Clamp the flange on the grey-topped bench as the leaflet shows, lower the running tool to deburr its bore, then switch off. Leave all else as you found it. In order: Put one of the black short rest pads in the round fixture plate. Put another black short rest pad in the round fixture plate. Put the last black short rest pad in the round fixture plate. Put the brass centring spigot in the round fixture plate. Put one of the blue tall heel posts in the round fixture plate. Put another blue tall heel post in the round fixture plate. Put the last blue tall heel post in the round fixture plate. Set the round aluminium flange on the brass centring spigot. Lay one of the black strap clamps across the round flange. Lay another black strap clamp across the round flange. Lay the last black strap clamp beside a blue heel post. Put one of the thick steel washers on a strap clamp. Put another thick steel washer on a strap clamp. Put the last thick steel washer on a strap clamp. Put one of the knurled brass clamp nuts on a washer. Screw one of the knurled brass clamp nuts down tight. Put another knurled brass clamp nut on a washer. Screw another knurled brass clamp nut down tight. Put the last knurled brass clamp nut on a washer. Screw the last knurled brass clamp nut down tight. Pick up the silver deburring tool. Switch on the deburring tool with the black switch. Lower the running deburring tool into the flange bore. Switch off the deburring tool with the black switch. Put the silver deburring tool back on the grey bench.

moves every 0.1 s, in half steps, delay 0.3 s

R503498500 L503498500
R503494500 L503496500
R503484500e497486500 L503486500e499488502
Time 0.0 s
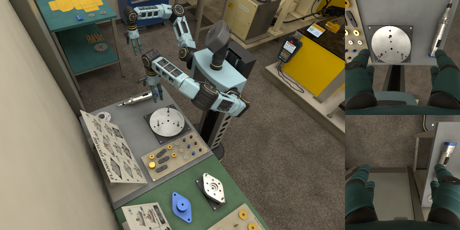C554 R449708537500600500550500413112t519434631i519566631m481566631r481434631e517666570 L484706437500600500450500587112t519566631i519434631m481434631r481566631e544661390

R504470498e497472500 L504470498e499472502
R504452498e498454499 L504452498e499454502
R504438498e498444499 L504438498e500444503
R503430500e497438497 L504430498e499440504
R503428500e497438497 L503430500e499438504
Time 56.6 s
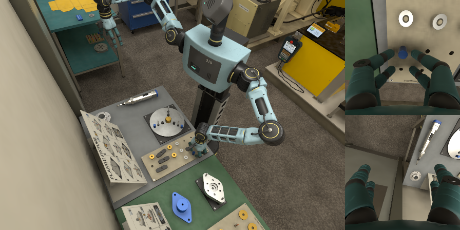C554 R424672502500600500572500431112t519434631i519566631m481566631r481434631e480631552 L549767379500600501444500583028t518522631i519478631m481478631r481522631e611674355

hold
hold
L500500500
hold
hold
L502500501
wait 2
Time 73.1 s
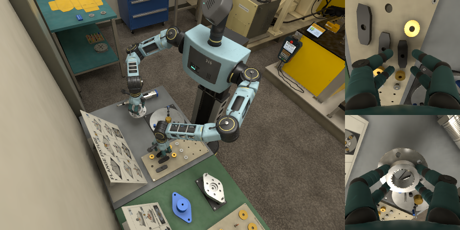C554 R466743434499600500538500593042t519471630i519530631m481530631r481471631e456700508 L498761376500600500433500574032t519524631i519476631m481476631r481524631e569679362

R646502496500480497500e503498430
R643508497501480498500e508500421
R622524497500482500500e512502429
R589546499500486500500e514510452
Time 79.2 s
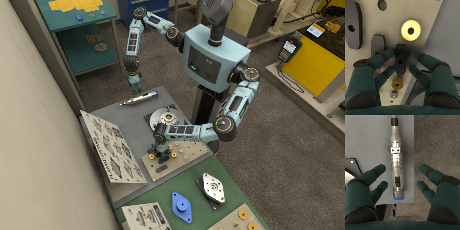C554 R451746479500600500458500591059t519462631i519538631m481537631r481462631e464664550 L497768377500600500432500574028t519522631i519478631m481478631r481522631e567682365

R504500498
Lt500501500r500499500
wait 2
Lt500495500i500506500m500506500r500495500
hold
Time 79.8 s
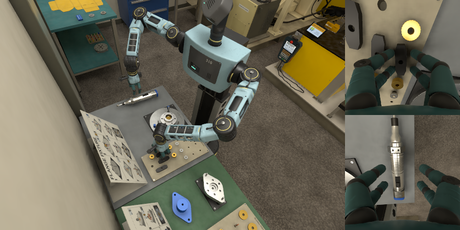C554 R452746479500600500458500591059t519462631i519538631m481537631r481462631e464664550 L497768377500600500432500574028t519522631i519478631m481478631r481523631e567682365

Lt500495500r500495500
Lt500495500i500506500m500506500r500495500
Lt500499500i500501500m500501500r500495500
Lt500496499i500507498m500506498r500495499
Lt500490495i500516493m500516493r500486494
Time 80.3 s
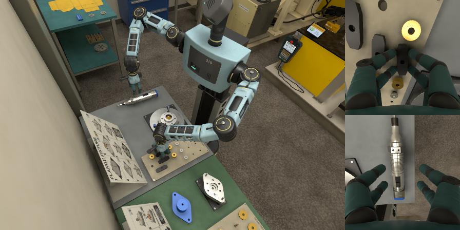C554 R452746479500600500458500591059t519462631i519538631m481537631r481462631e464664550 L497768377500600499432500574019t519517632i519482632m481482632r481518631e567682364

Lt500485493i500525488m500525488r500478489
L504500501t500484493i500526488m500525488r500477489
L504482501500496500500
L503458503500492500500t500485494i500524489
L502424507500484500500
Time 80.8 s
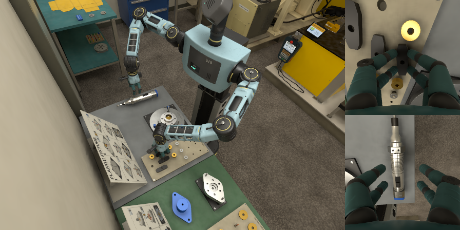C554 R452746479500600500458500591059t519462631i519538631m481537631r481462631e464664550 L497768377500600500432500574016t519516630i519483631m481484631r481516631e567682365

L504400517500476500500
L510390542500470500500e507446485
L513396566500466500500e500446490
L518422598501464498500
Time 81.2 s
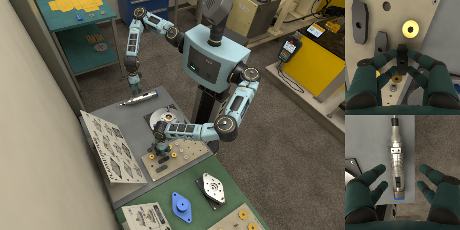C554 R452746479500600500458500591059t519462631i519538631m481537631r481462631e464664550 L497761377500600500429500570016t519516630i519483631m481484631r481516631e567680363

L520452620501462498500
L521476637501462498500
L523490644501462498500
R503498500 L525496645501462498500
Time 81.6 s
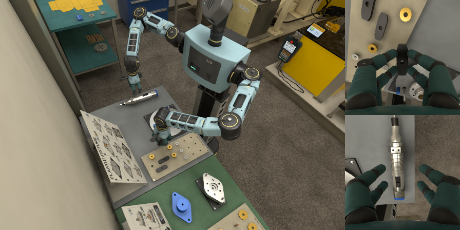C554 R452746479500600500458500591059t519462631i519538631m481537631r481462631e464664550 L499746390500600500416500555016t519516630i519483631m481484631r481516631e568672362

L525498645500462500500
L525500645500462500500
L525500645502462501500
L523500644502462501500
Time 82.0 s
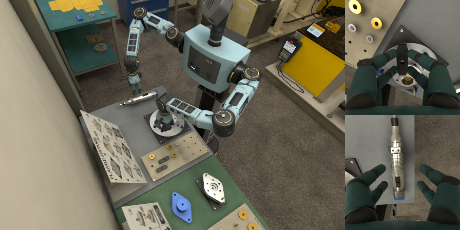C554 R452746479500600500458500591059t519462631i519538631m481537631r481462631e464664550 L502745412500600499407500537016t519516630i519483631m481484631r481516631e560672366

L524500640502462501500
L521504629503466500500
L519512612503470500500
L515524585502476501500
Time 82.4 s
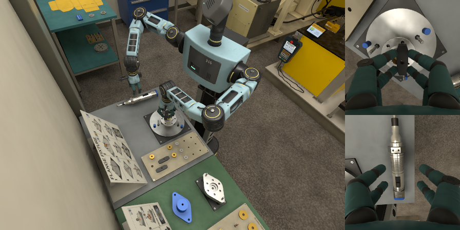C554 R452746479500600500458500591059t519462631i519538631m481537631r481462631e464664550 L505745434500600499401500517016t519516630i519483631m481484631r481516631e551675375

L512532557500480500500
L509526530
L506516515
hold
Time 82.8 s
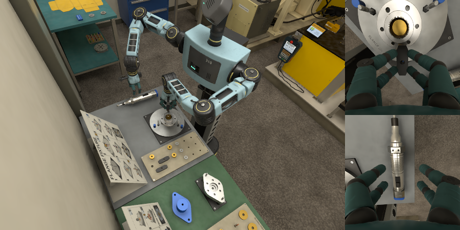C554 R452746479500600500458500591059t519462631i519538631m481537631r481462631e464664550 L507749449500600499400500503016t519516630i519483631m481484631r481516631e545679384

hold
hold
hold
L504500498502502501500
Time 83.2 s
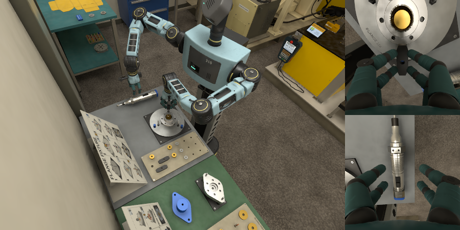C554 R452746479500600500458500591059t519462631i519538631m481537631r481462631e464664550 L507751451500600500400500500016t519516630i519483631m481484631r481516631e544680385

L506502499
L507508498
L506514499
L503522500
L503526500
L503528500
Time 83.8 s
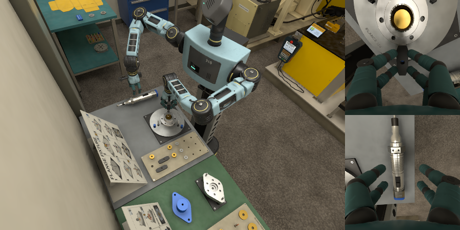C554 R452746479500600500458500591059t519462631i519538631m481537631r481462631e464664550 L508751450500600500400500501016t519516630i519483631m481484631r481516631e544681385

L503528500
L503528500
L503526500
L503520500
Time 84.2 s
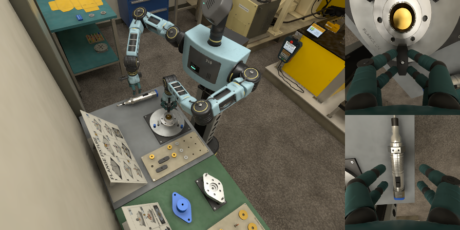C554 R452746479500600500458500591059t519462631i519538631m481537631r481462631e464664550 L508756450500600500400500501016t519516630i519483631m481484631r481516631e544683386

hold
hold
hold
hold
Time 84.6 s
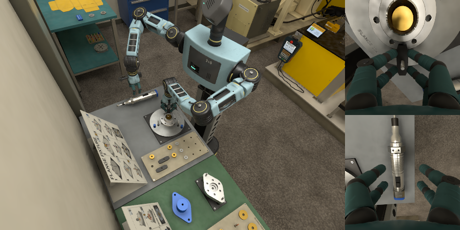C554 R452746479500600500458500591059t519462631i519538631m481537631r481462631e464664550 L508760450500600500400500501016t519516630i519483631m481484631r481516631e545685386

L503500500t500493497i500513495m500512495r500488495
Lt500499500i500499500m500499500r500499500
Lt500502500i500498500m500498500r500502500
Lt500504500i500496500m500496500r500504500
Lt500507500i500494500m500494500r500506500
Lt500507500i500494500m500494500r500507500
Lt500504500i500496500m500496500r500504500
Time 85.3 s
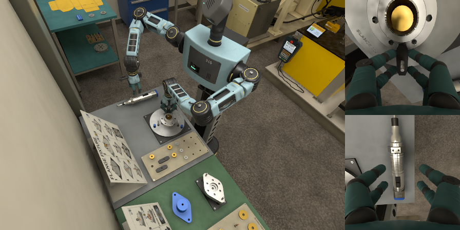C554 R452746479500600500458500591059t519462631i519538631m481537631r481462631e464664550 L508760450500600500400500501021t519518631i519481631m481481631r481518631e545685386

hold
L503484500
L503460500
L502434488500506500500
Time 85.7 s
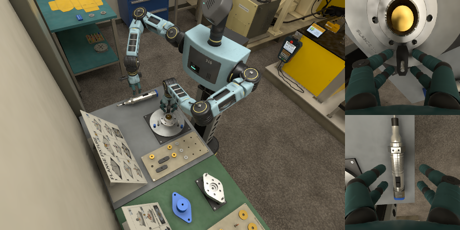C554 R452746479500600500458500591059t519462631i519538631m481537631r481462631e464664550 L508760450500600500400500501032t519524631i519476631m481476631r481524631e545685386

L500418469500514500500
L499424439500524500500
R503498500 L497444407500534500500
L496468380500540500500
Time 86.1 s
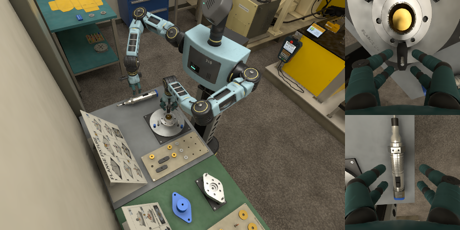C554 R452746479500600500458500591059t519462631i519538631m481537631r481462631e464664550 L507752449500600500400500503032t519524631i519476631m481476631r481524631e545681384

L493486367500542500500
L494496360500542500500
L492498359498542499500
L494500360498542499500
